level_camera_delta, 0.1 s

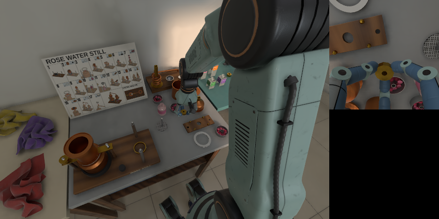R 93 562 439, 0 100 0, -94 0 34, 23, tips 0 -19 147, 18 11 145, -15 10 147. Base. Camera 627, 0 78 63, 100 0 0

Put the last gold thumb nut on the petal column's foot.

R479455485500490500485t500519490i480488489m522485486
